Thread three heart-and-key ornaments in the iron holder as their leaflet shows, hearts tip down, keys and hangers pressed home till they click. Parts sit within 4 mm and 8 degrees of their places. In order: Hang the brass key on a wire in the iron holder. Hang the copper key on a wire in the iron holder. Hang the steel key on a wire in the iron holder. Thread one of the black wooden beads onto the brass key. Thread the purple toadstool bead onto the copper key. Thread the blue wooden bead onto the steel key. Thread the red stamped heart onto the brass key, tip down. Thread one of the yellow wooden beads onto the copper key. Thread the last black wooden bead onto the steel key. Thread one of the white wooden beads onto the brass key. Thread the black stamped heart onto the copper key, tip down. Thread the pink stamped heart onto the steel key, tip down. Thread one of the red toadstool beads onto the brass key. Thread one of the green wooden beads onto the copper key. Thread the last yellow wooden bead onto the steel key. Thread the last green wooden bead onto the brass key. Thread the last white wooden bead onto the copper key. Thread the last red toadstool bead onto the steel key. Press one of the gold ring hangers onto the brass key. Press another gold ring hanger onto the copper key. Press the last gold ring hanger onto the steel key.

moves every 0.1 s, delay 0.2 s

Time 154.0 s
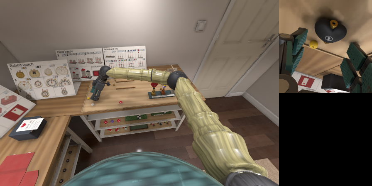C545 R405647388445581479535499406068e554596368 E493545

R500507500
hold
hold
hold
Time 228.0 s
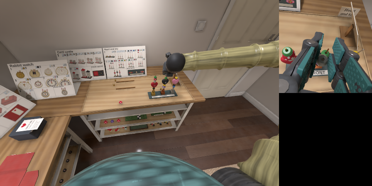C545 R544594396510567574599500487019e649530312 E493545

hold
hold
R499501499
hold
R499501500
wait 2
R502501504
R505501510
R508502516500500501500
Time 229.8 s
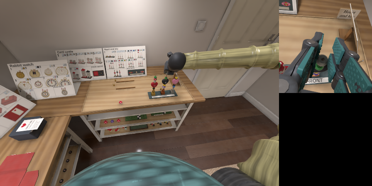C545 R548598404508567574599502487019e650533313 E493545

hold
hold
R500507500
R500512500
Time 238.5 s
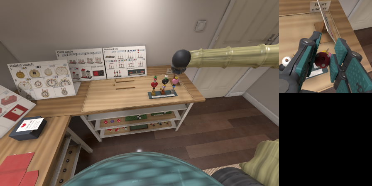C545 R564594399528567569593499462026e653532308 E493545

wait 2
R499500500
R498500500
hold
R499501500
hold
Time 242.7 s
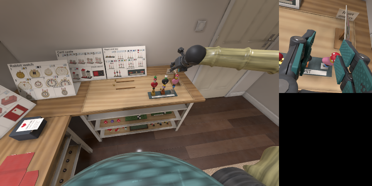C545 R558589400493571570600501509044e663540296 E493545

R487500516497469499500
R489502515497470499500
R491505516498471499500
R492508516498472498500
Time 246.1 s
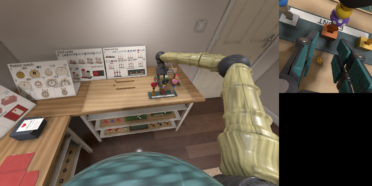C545 R547641416510582443402500483034e610564355 E493545

R499514500
R500507500
hold
hold
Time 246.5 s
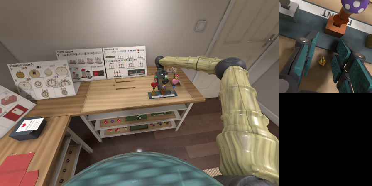C545 R547650416511582444402500481034e609568356 E493545

hold
R500501499500500500466
hold
hold
hold
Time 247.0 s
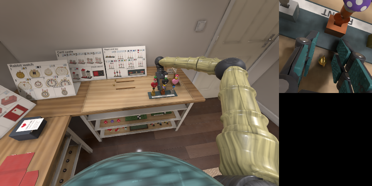C545 R547651416511582444402500481033e609568356 E493545

R499500500
hold
R500497500
R500492500
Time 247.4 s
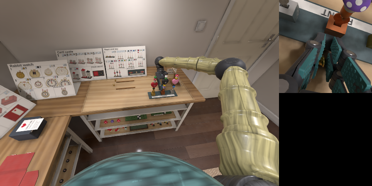C545 R547651416511582444402500481013e609568356 E493545

R499487501500502500500
R499486501500505500500
R498481504500512500500
R495473509500521501500
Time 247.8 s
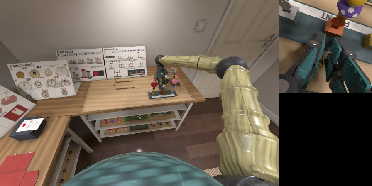C545 R547646416510582444401501483013e610567355 E493545

R493463511499528501500
R492454509498533501500
R493449505498536501500
R494448498497537502500
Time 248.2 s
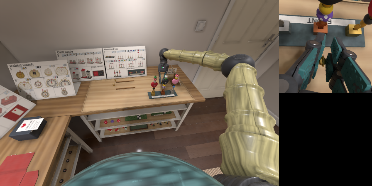C545 R544633420490582443401500517013e613563353 E493545

R493450489497536503500
R492452481497536503500
R490454475498536503500
R486458469499536502500
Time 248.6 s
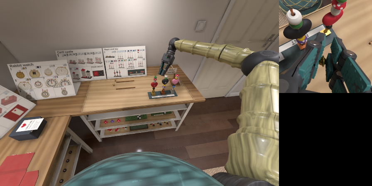C545 R541610417460580455425500566013e626555344 E493545

R480466467500535500500
R473475469500535498500
R468487475500532497500
R466500484501528497500
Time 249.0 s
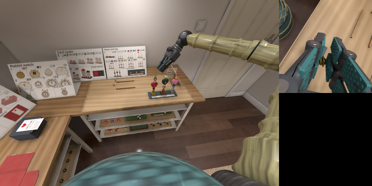C545 R534594405442579481470500595013e644547326 E493545

R470509492500522498500
R479511497500515499500
R489509499501508500500
hold
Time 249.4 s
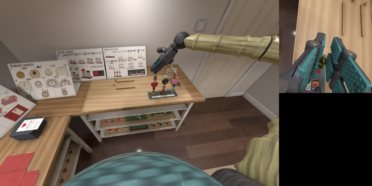C545 R522594399443582504508501600013e647539319 E493545

R499502499500500500500
R499502500
hold
hold
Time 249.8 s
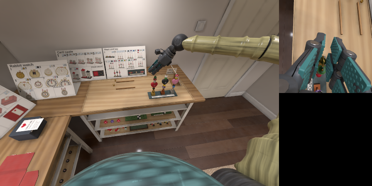C545 R520595398443582507512500599013e647538320 E493545

hold
R505502501500499500500
R510504502500498500500
R510505502500497500500
R507506502500496499500
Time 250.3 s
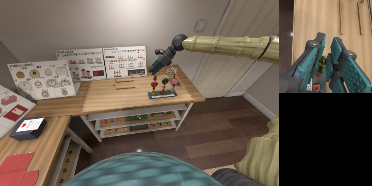C545 R521595399443582506512500599013e647538320 E493545

R502506502
R499505501
R500505500
R501505500
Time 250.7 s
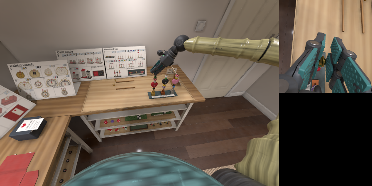C545 R524597400443582504507500600013e648540319 E493545

R500505500
R499504499
R499503499
hold
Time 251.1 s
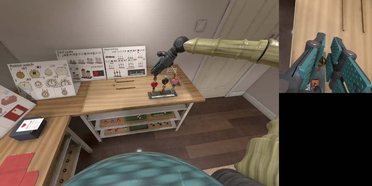C545 R524599400443582504507500600013e648541320 E493545

hold
R500504500
R500507500
R499507500
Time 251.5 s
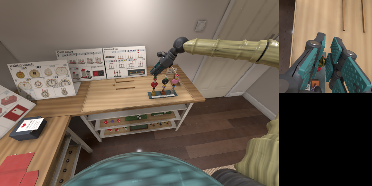C545 R524600400443582504507500600013e648541320 E493545

R499507499
hold
R500506500
R500503500
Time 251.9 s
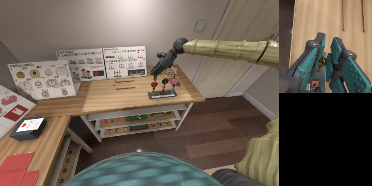C545 R524601400443582504507500600013e648541320 E493545

R499500500
hold
hold
hold
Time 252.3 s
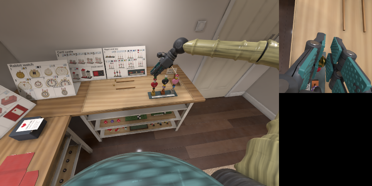C545 R524600400443582504507500600013e648541320 E493545

R500500499500500500517
hold
hold
hold
R501497500
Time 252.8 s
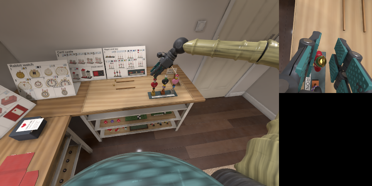C545 R524600400443582504507500600030e648541320 E493545

R503491500
R504482500
R505473500500500498500
R497469503500500495500
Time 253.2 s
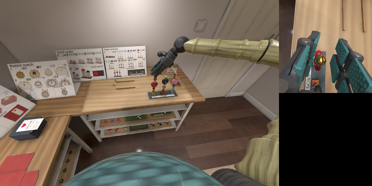C545 R525598400443582504507500600030e648541319 E493545

R481470508499500491500
R463479514499500489500
R449490519499500488500
R443502520499500488504
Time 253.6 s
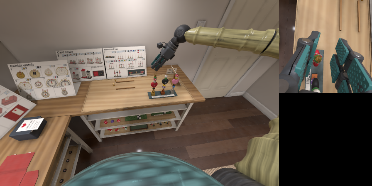C545 R522586401449586504507500600030e643533321 E493545

R443512519500500488500
R444520518500500489500e431480533
R445525517500500490500e431487530
R447530517500501491500e432494527
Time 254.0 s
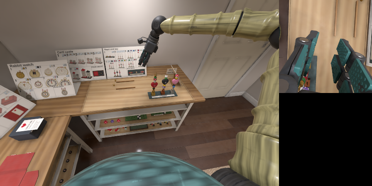C545 R500585410465594502507501600034e616520337 E493545

R449533516500501491500e433501525
R450535516500500491500
R451536515500500491500
R452538515501501492500
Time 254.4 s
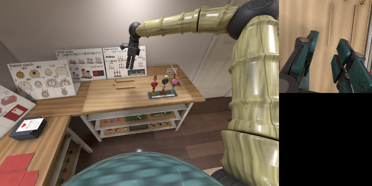C545 R477596417480598501508501600034e586518350 E493545

R454540515501501492500
R456542514500500492500
R457545513500500492500
R463546512501500492500
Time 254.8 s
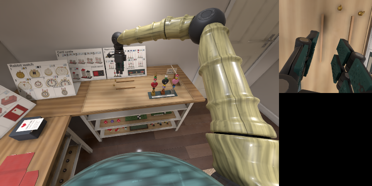C545 R456612424493600500508501600034e557525359 E493545

R471545509501500492500
R481538506501500494500e461523500
R492528503501500496500
R499515501
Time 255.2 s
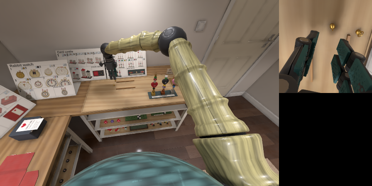C545 R440631429505600499508501600034e531540362 E493545

R501507500
hold
hold
hold
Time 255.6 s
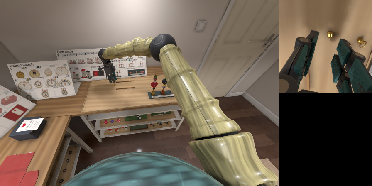C545 R437638430509600500508500600034e524545362 E493545

hold
hold
R501501500
hold
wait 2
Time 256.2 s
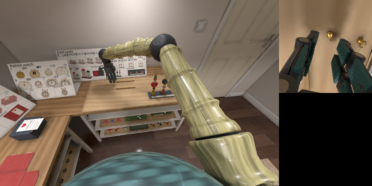C545 R438638430509600500508500600034e525545362 E493545

R503505501500499500500
R506510502
R508518503499497500500
R507525503499495500500
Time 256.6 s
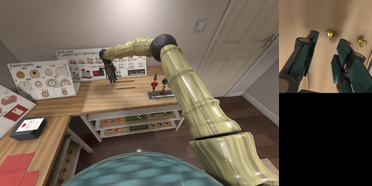C545 R439640431509600500507500600034e526546363 E493545

R504526502500496500500
R502523500
R500516499
R500510500
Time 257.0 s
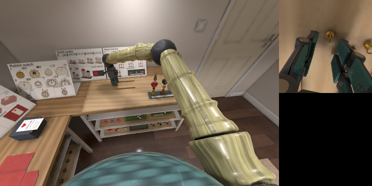C545 R441649432509600499502501600034e526551364 E493545

R500505500
hold
hold
hold
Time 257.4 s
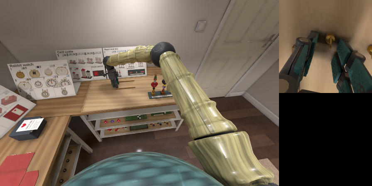C545 R441653432509600499502500600034e526554365 E493545

R500501500500500500466
hold
hold
hold
hold
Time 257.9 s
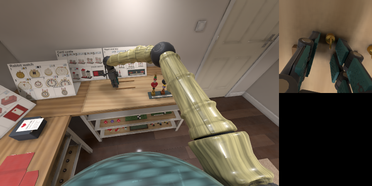C545 R441653432509600499502500600020e526554365 E493545

hold
R500500500
R500494500
R500485500
R503472499
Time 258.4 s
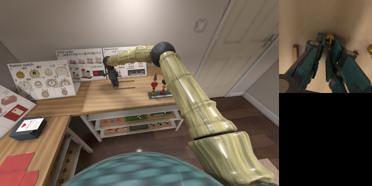C545 R441653432509600499502500600013e526553365 E493545

R509461497
R521453496500501500500e524460494
R532453494
R540456492499502500500
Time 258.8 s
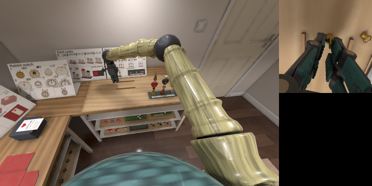C545 R444639431509600500502500600013e530546364 E493545

R545460491
R548463492499502499500
R549465492
R550467491499501499500
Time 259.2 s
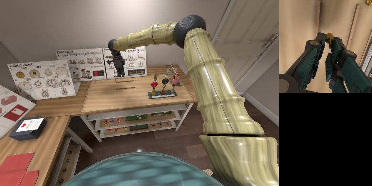C545 R462620427508600500505499600013e547529360 E493545

R552468491499502500500e546473483
R553469491
R553470490
R553472490499502499500
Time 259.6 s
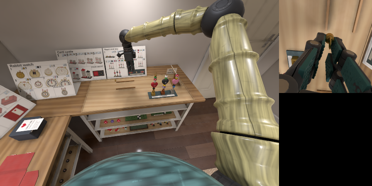C545 R484605423509600500507499600013e568517354 E493545

R554474490
R555476490
R556478489499501499500
R557481488499502499500
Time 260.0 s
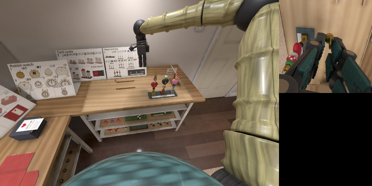C545 R507592419509600500509500600013e589509345 E493545

R557484486
R558490484499501500500
R559496483499502500500
R556507482
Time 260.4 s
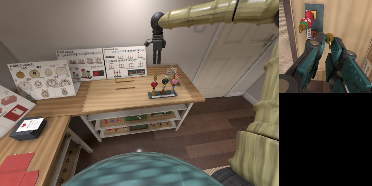C545 R532584413509600499510500599013e609507333 E493545

R549517481500501499500e538508473
R533526483500501499500
R516529487
R502525493499501499500
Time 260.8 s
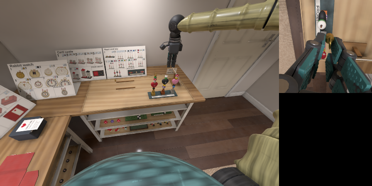C545 R554588405508600499512500599013e629510321 E493545

R495517498
R495508500
hold
hold
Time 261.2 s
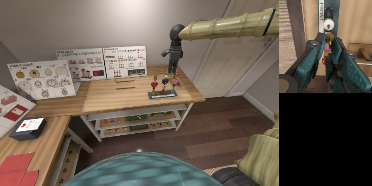C545 R555597402509600498513501599013e632513320 E493545

R496502498
R492503497
R493505498501501500500
R496506499
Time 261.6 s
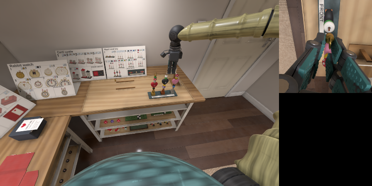C545 R554597402509600498513501599013e632513320 E493545

R499506500
R501505500
R501505500
R501505499
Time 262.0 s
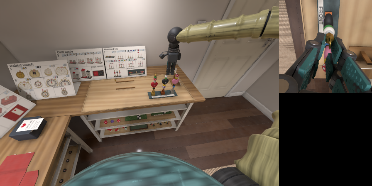C545 R553599402509600499514500599013e631513321 E493545

R500505500
R499504500
hold
hold
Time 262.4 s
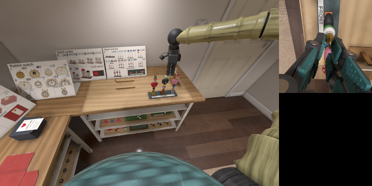C545 R553601402509600499514500599013e631514321 E493545

hold
R500501500
hold
R500504500
R500506499
R499507499
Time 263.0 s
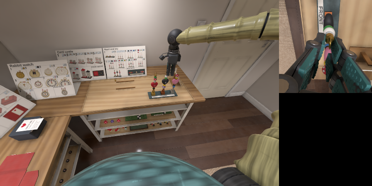C545 R553601402509600499514500599013e631514321 E493545

R499506500
hold
hold
R500502500
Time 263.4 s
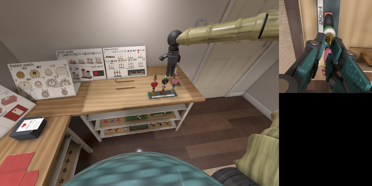C545 R553602402508600499514499599013e631515322 E493545

R500499500
hold
hold
R499499500500500500517
hold
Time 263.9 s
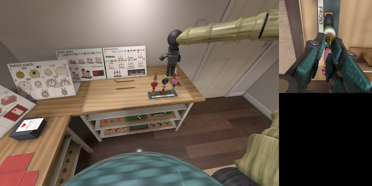C545 R553602402509600499514500599013e631514322 E493545

hold
R500501499
R499497499
R498491500
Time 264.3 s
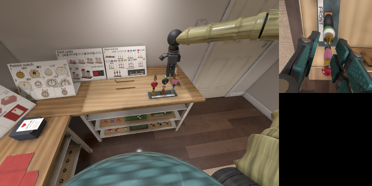C545 R553602402509600499514500599030e631514322 E493545

R496482501
R493473501500502501500
R483471505501505504500
R469474511501507506500
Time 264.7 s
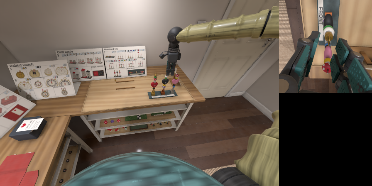C545 R552596402508600499515500599030e630511320 E493545

R457483516501509507500
R448493520502511508500
R445502521503511508500
R445508521503510508500
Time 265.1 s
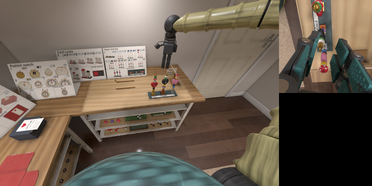C545 R540586406501600500524500597030e624508324 E493545

R445513520503510508504
R445516521504510508500
R446520520505509508500
R447522520505509509500
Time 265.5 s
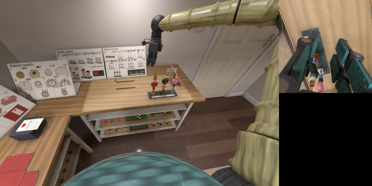C545 R516588415490599504540500592030e609508334 E493545

R448523520505509508500
R449525520505509508500
R449527520505509508500e463507517
R450528520505509507500e461507516
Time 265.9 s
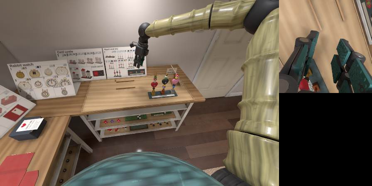C545 R493597424480597512552500585034e594512344 E493545

R451528520506509507500e460508515
R451529520506509507500
R452530520507509506500
R453532520507509506500
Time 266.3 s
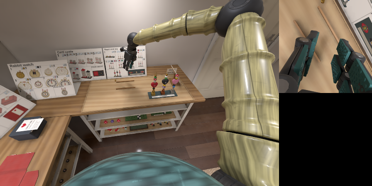C545 R471608433473594522563500578034e577516352 E493545

R453533519507509506500
R455535519507509506500
R460535518507509506500
R467535515507509505500e448507499
